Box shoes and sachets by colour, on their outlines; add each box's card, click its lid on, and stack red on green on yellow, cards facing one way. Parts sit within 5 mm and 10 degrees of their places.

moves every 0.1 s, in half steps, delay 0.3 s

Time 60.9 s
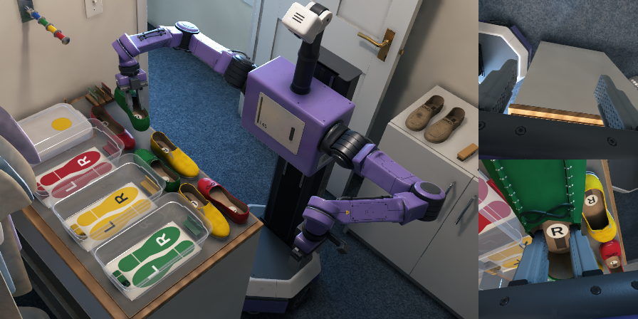C545 R446803589515594470590500544028e481778675 L582807452500600500429500429094e661764478

R521502365498542501500
R521502365498542501500
R521502365498542501500
R521500365498542501500
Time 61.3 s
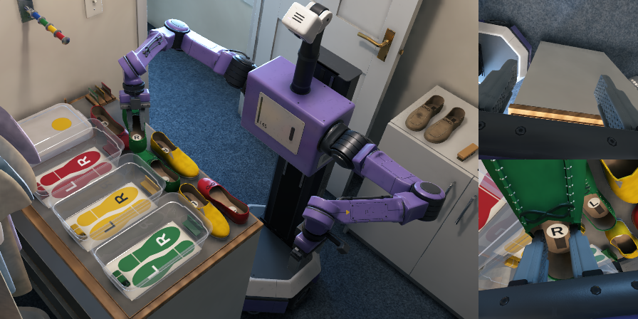C545 R450804565507594467598500520028e472770663 L582807452500600500429500429094e661764478

R521500365498542501500
R521500365498542501500e490456373
R521500365498542501500e500462366
R521500365498542501500e511466362
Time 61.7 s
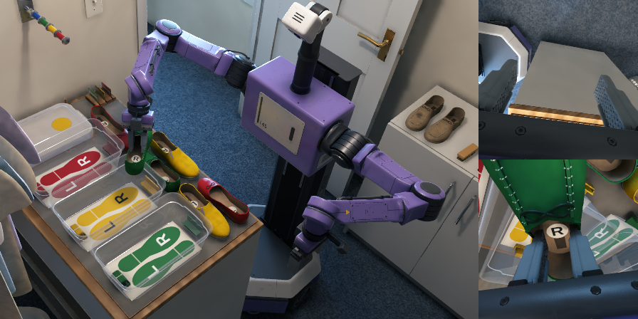C545 R454804541498594467600500494028e466760645 L582807452500600500429500429094e661764478

R522500367498544501500e525468360
R522500367499544503500e537474358
R522500367499542503500e549484355
R519500366499542503500e563494354
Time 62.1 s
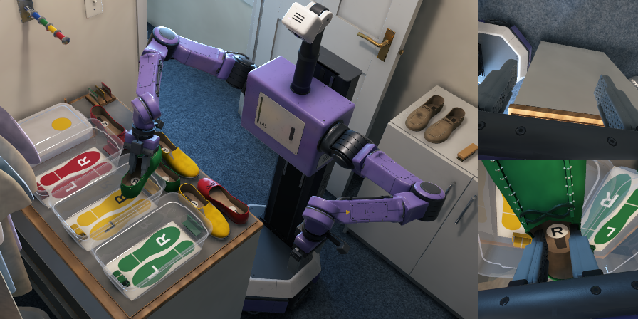C545 R457804517490594468595500468028e465753621 L582807452500600500429500429094e661764478

R520502368498542501500e575508355
R520516375498540501500e584528362
R516532389498534501500
R513550422498522501500
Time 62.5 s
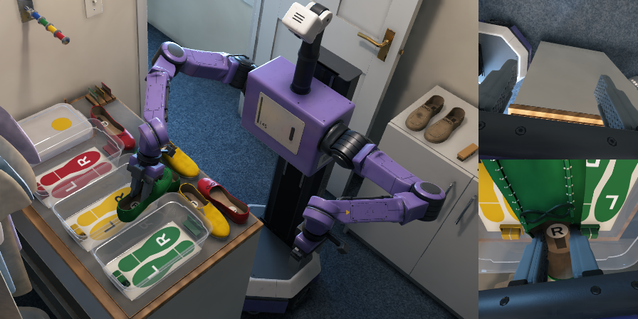C545 R461805493481594473583500444028e473750595 L582807452500600500429500429094e661764478

R506558456
R501544486
R496522498
hold
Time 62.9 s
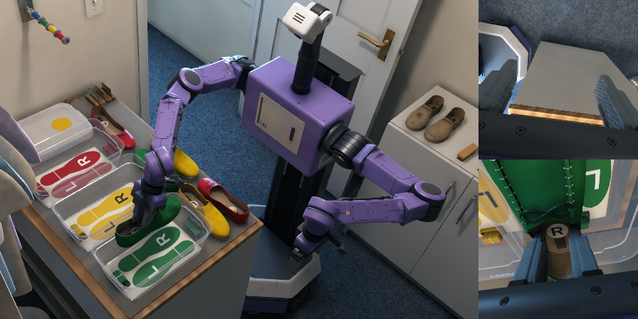C545 R465811475477594477571500430028e488756572 L582808452500600500429500429094e661764478

hold
hold
hold
hold
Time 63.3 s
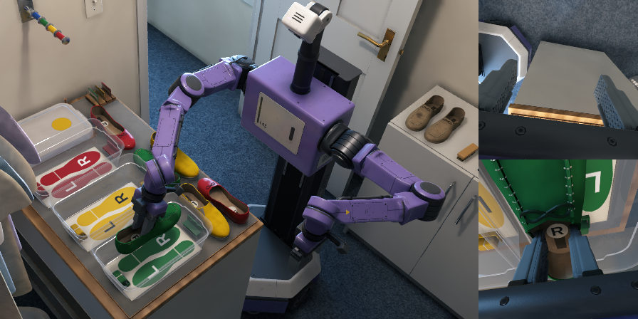C545 R464815474476594476571500429028e489759570 L582807452500600500429500429094e661764478

R499518503
R498542501
R500568500
R500582500e493536500
R500580500498500501500e492536498
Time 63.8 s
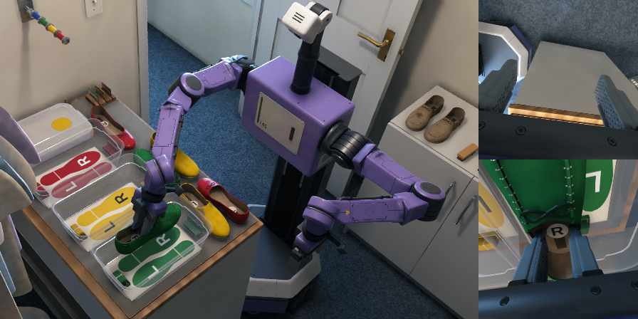C545 R464816474476594476571500429028e489760570 L582807452500600500429500429094e661764478

R499572503e493532497
R501554502e496528498
R501538502e500520496
R503520501
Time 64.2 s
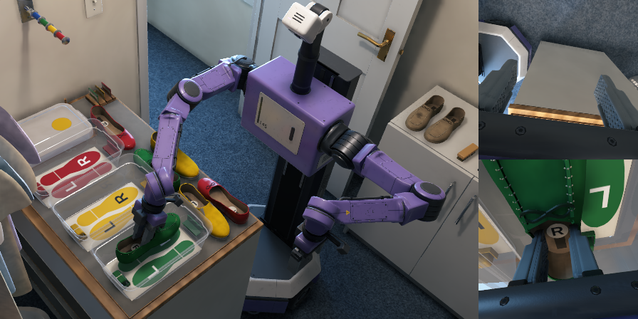C545 R464830473476594476571500429028e488765569 L582807452500600500429500429094e661764478

hold
R501500502
hold
hold
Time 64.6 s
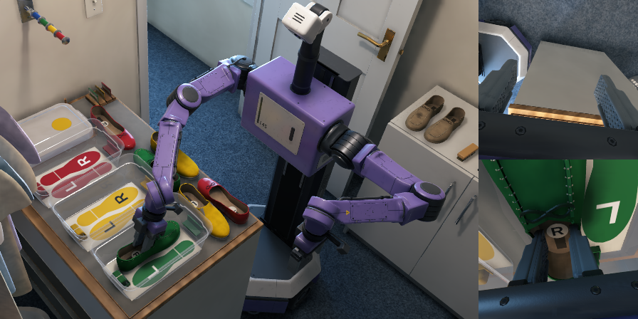C545 R464838473475594475571500429028e488769569 L582807452500600500429500429094e661764478

hold
R500498500
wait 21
R501502502
R503504501
hold
R502502499500498500490
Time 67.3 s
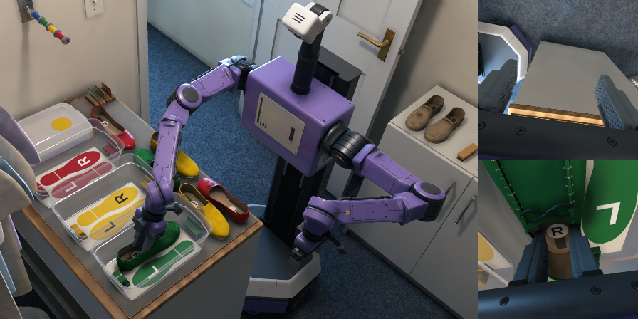C545 R464838473476594475571500429028e488769569 L582807452500600500429500429094e661764478

R500500500500498500490
R500498500502500499494
hold
R500494500500500500500
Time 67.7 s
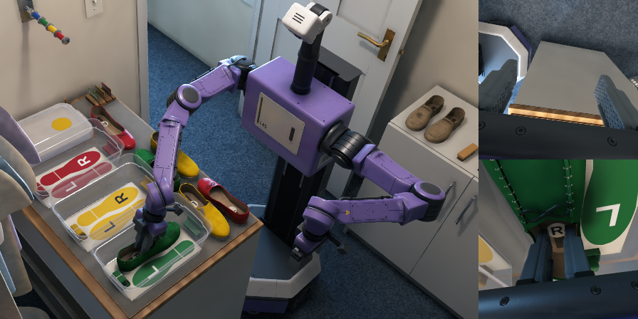C545 R464839473476594475571500430018e488769569 L582807452500600500429500429094e661764478

R501474502
R501448502500498500500
R506424506502488499500
R513414510505478497500
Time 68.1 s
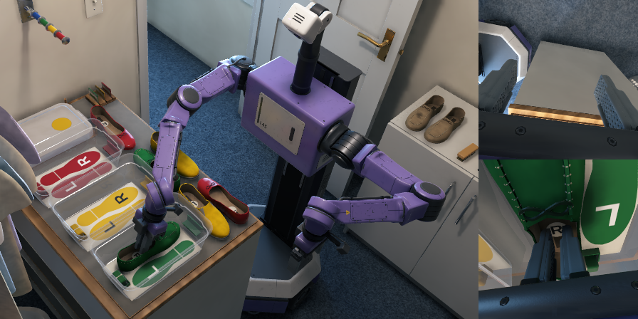C545 R464838473476594475571500430012e488770568 L582807452500600500429500429094e661764478

R519412516506466494500e481462523
R525414522507460493500e478468530
R537424529509458495500
R549434538509456495500
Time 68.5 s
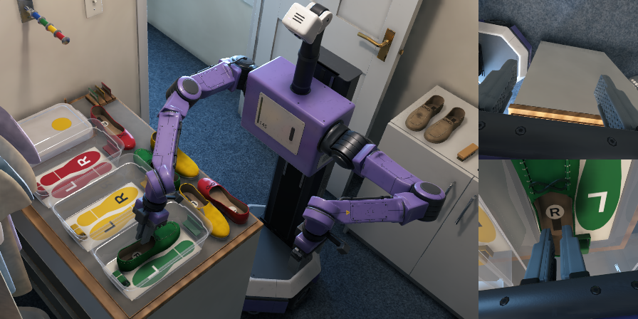C545 R466825474479594475577500436012e487763571 L582807452500600500429500429094e661764478

R562450544510456496500
R571466550511456495500
R576484554511456495500e476484538
R577496556511456495500e477492535
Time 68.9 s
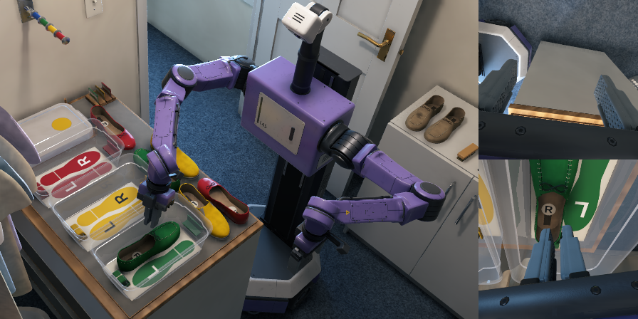C545 R473812480489596475591500458012e483757576 L582807452500600500429500429094e661764478

R578504558511456498500e478496532
R578506558511456498500
R579506557512456500500
R578508558512456500500
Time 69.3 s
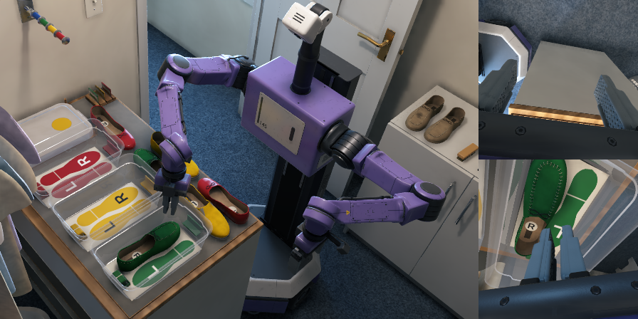C545 R486808489497598479599500484012e479753584 L582807452500600500429500429094e661764478

R577512556512456500500e493500511
R575516557512456500500e492504510
R575520557512456500500e495506503
R575522557511456503500e498502501
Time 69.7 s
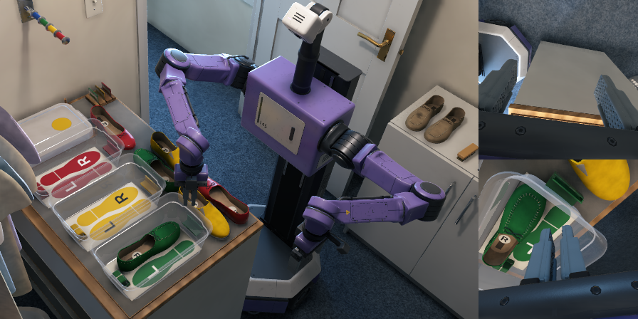C545 R500809499501599485599501512012e476751588 L582807452500600500429500429094e661764478

R574524556511458503500e501504497
R573526554509458504500e503504493
R570528553509456504500e504506488
R567530552509456504500e505508485
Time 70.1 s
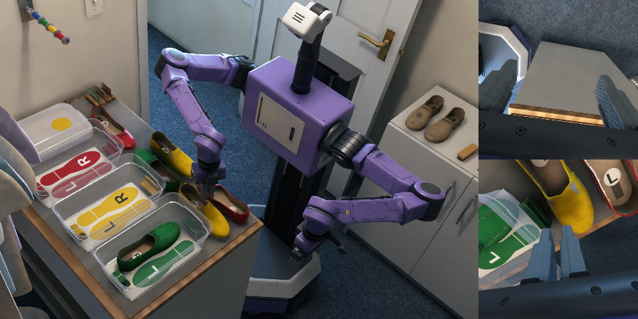C545 R513813509503600492592500538012e475751590 L582807452500600500429500429094e661764478

R563528548508460505500e508506483
R554524542508466505500e508506483
R536514527505478504500
hold
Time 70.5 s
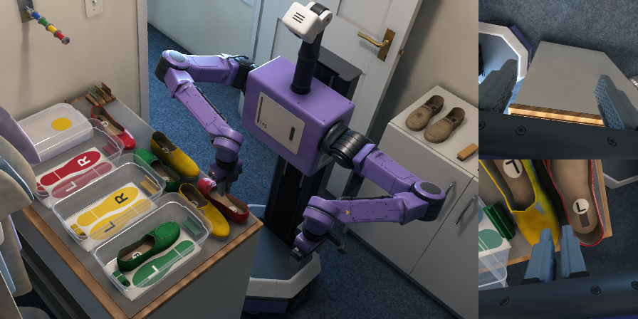C545 R526818519502600498579500561012e476752588 L582807452500600500429500429094e661764478

hold
hold
R499522503499500498500
R500546504
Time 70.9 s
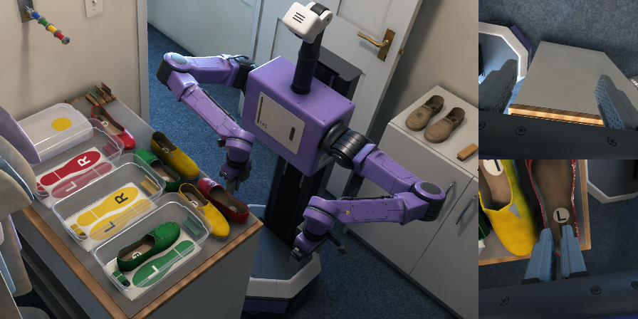C545 R532820523500600501570500571012e477753586 L582807452500600500429500429094e661764478

R501566506
R500570504e492540491
R499566503e494540490
R499560503e495538491
R501554502
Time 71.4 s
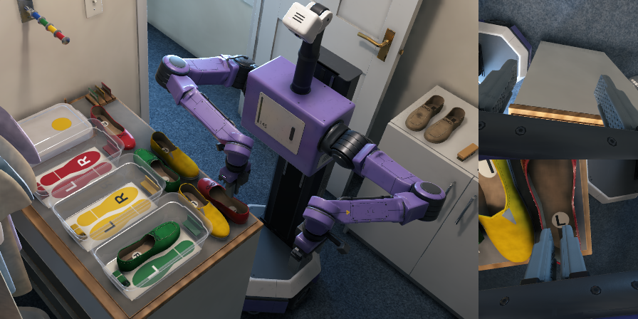C545 R532827524500600500570499571012e476756585 L582807452500600500429500429094e661764478

R501548502
R500532500
R500514500500500500528
hold
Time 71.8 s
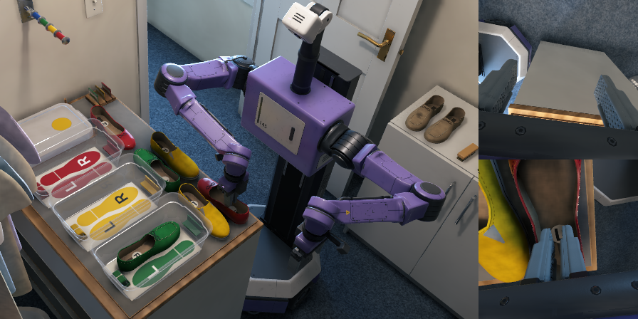C545 R532838524501600500570499571012e476762583 L582807452500600500429500429094e661764478

R501498502
R500498500
hold
hold
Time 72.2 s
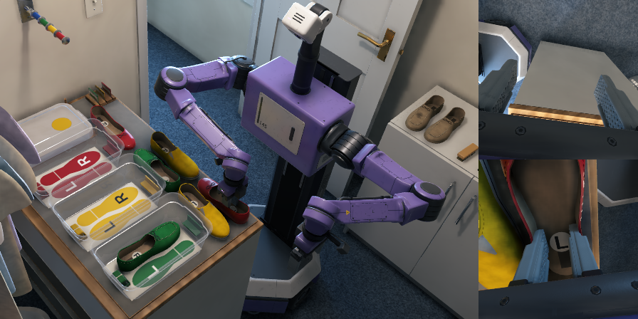C545 R532842524501600500570499571028e476764582 L582807452500600500429500429094e661764478

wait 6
R500470500
R501440502e498468513
R500408500498500501500e502452518
R501392502e504444521
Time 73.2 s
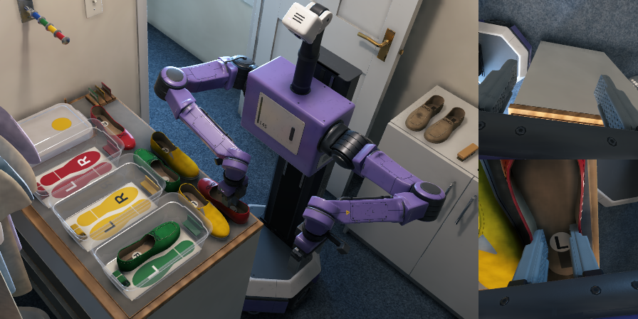C545 R532842524501600500570499571028e476764582 L582807452500600500429500429094e661764478

R499382503500498500500e509438523
R495382503500494500500e508440525
R472392508501480502500e496458535
R443410514501466502500
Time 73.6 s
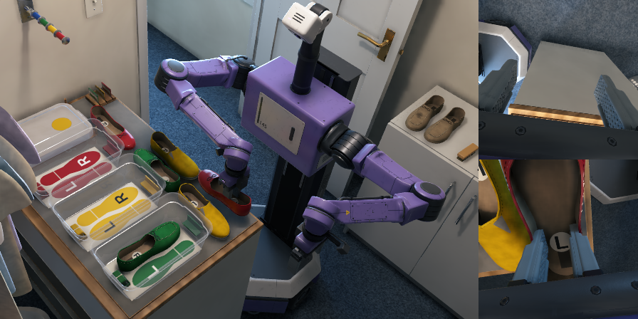C545 R532828524500600499571500571029e476757585 L582807452500600500429500429094e661764478

R409444520500458500500
R386474525500454500500e454530570
R375494530500454500500e453544573
R373500531501454502500e458548573
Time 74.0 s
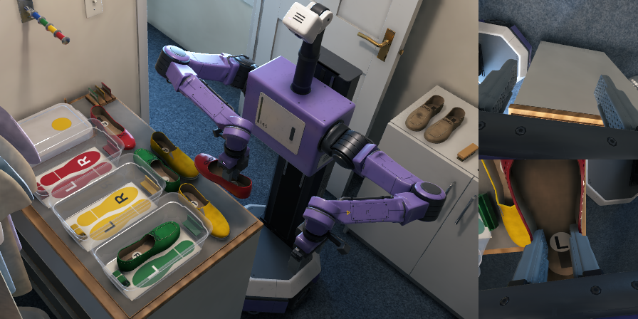C545 R528809526500600500563500578029e475749591 L582807452500600500429500429094e661764478

R373502531501454502500e466546570
R372502529501454502500e473542566
R372502529501454502500e478542560
R372502529501454502500
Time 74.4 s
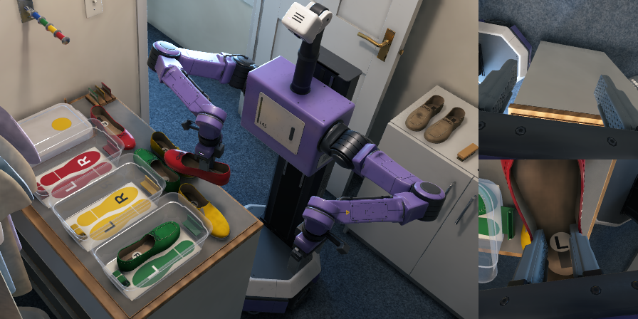C545 R507806530501600499538501592029e467755605 L582807452500600500429500429094e661764478

R373502531501456502500
R373502531501456502500
R373500531501454502500e493532535
R373500531501454502500e495530526
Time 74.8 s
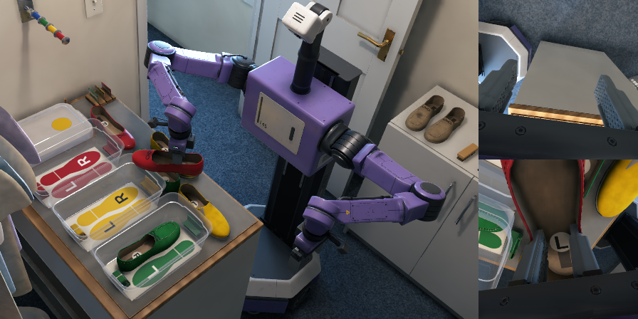C545 R484806536500600499510501599029e463763616 L582807452500600500429500429094e661764478

R372502529501454502500e496528521
R374502528501456502500e497526511
R375500530501456502500
R375500530499454503500
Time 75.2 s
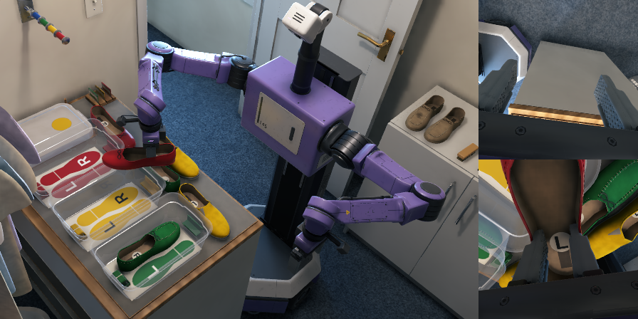C545 R462806541501600500482500598029e461769623 L582807452500600500429500429094e661764478

R375500530498454501500
R375504530498454501500
R380518527501458502500e501524471
R393534524501464502500e501530464
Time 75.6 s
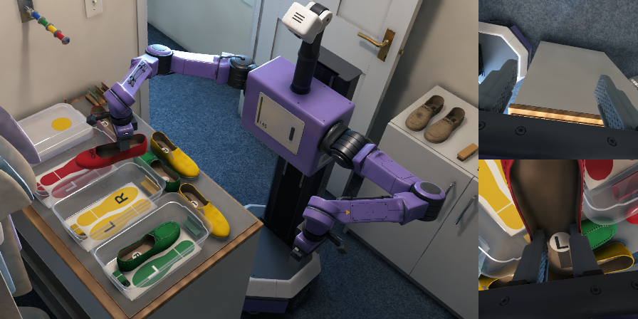C545 R439806546501600500455500589029e461773624 L582807452500600500429500429094e661764478

R425552516501476502500
R459560509
R483544503
hold
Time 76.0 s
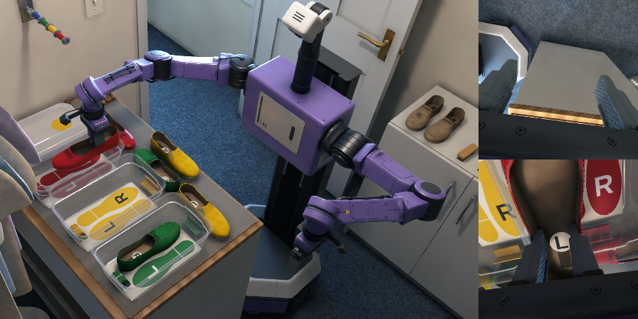C545 R418809551501600500433501574029e461776620 L582807452500600500429500429094e661764478

hold
hold
hold
hold
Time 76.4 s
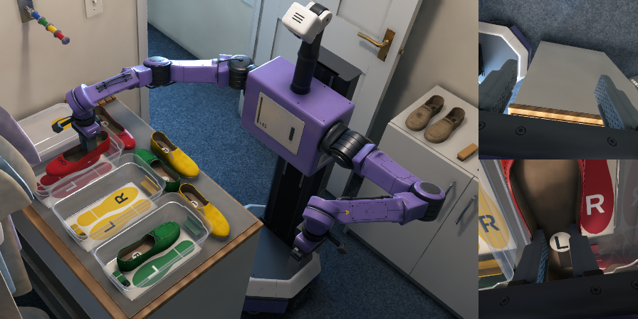C545 R412818553501600500429500571029e461780618 L582807452500600500429500429094e661764478

R501520497
R501542497
R500570496
R500582496498500501500e502540503
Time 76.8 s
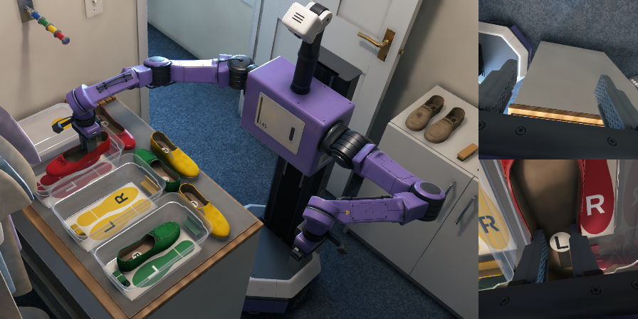C545 R412818553500600500429500571029e461780618 L582807452500600500429500429094e661764478

R500582496
R501572497
R500554500
R500538500
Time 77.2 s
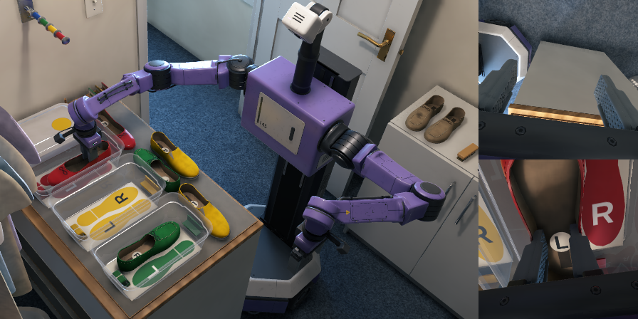C545 R412830552500600500429500571029e461784619 L582807452500600500429500429094e661764478

R500520500
hold
hold
hold
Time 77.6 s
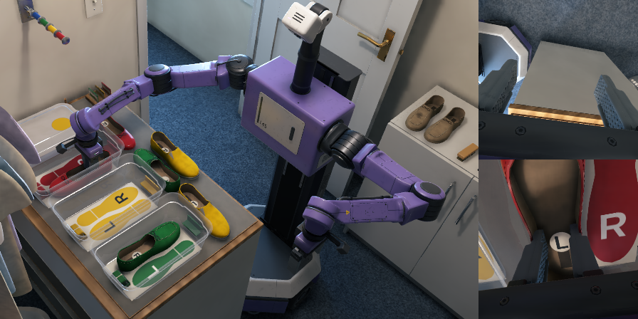C545 R412840552500600500429500571029e462789619 L582807452500600500429500429094e661764478

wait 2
R500500500
R501502502500502500500
R502506503
hold
R501502502501500502490
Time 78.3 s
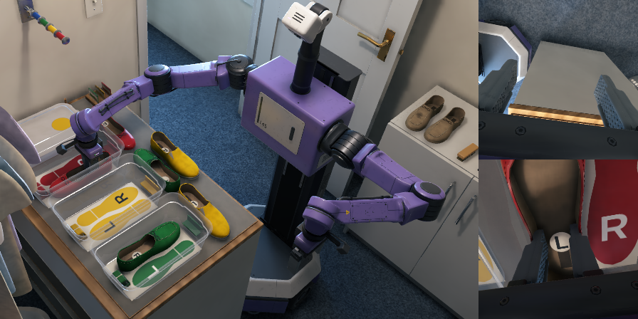C545 R412841552500600500429500571029e462790619 L582807452500600500429500429094e661764478

R500500500500500500490
R500498500500500500490
R500498500500500500494
R500494500
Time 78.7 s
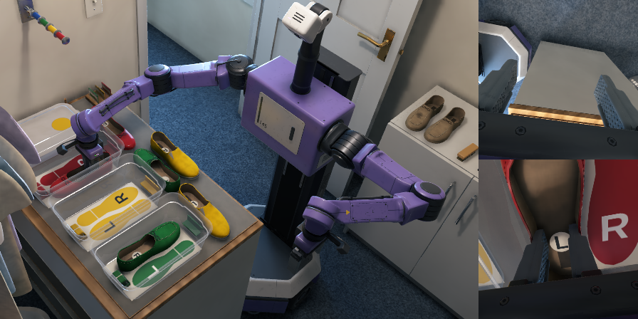C545 R412841552500600500430500571019e462790619 L582807452500600500429500429094e661764478

R501474502
R501448502498502501500
R502426503498506501500e496478505
R505418504498514501500
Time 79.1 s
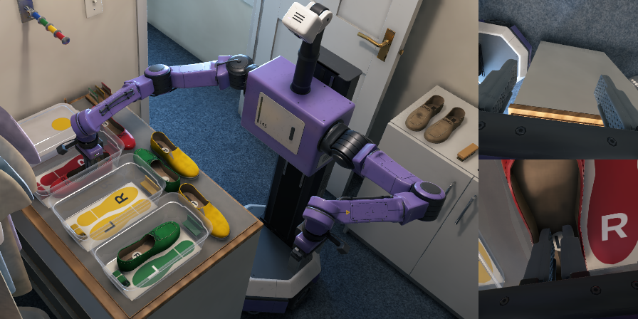C545 R412841552500600500430500571013e462790619 L582807452500600500429500429094e661764478

R509420506498526504500
R512424512496536505500
R514430519496542505500
R515434528496544505500
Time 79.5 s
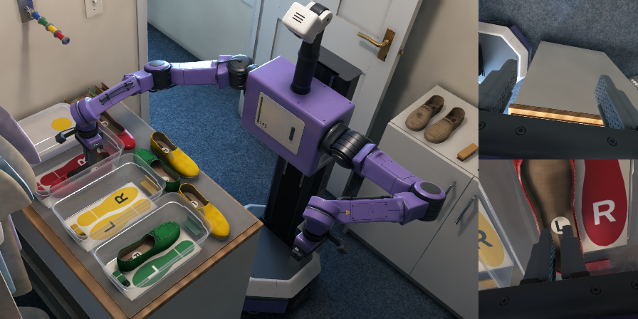C545 R413828552499600499434500575013e461786621 L582807452500600500429500429094e661764478

R516442537497544507500
R515450547499544506500
R516462556499544506500e505488558
R515474563499544506500
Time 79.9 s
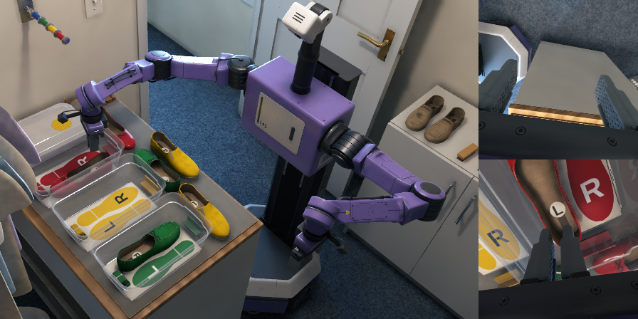C545 R415815556494600497455500589013e461780626 L582807452500600500429500429094e661764478

R514486569499544506500
R512496573499544506500
R511502575499544506500
R510506574501544506500
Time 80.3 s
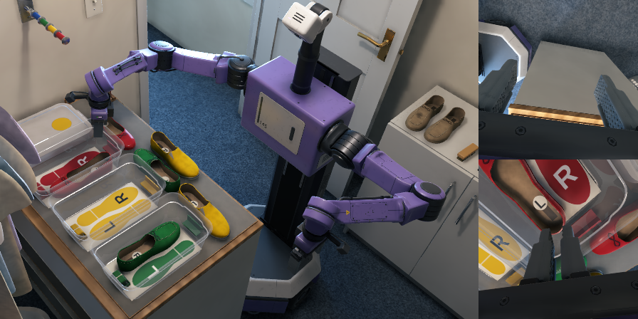C545 R418809566489599498481500598013e462777637 L582807452500600500429500429094e661764478

R508508575501544506500
R503510573501544506500
R498512574501544506500
R494516574501544506500
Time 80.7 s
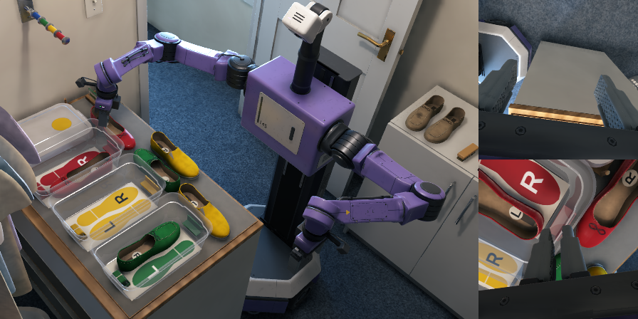C545 R420809579485599501509500600013e465776650 L582807452500600500429500429094e661764478

R491518573503544505500
R487522571503544505500
R482524570503544505500
R478526567504544507500
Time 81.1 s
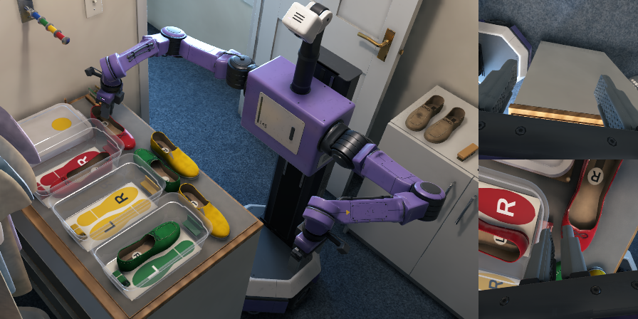C545 R420812593482598506536501593013e470776659 L582807452500600500429500429094e661764478

R477526561505540504500
R479524553505536504500
R484516535504524502500
hold
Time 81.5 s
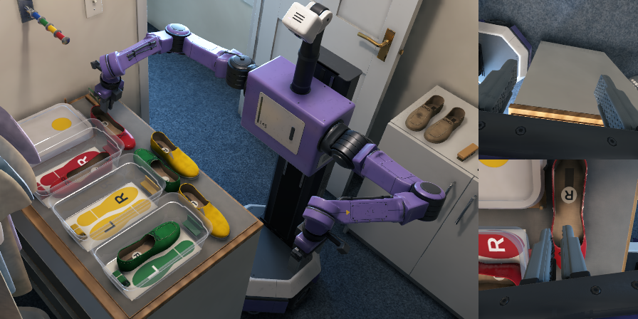C545 R416816605481597513560501580013e473776666 L582807452500600500429500429094e661764478

hold
hold
hold
hold
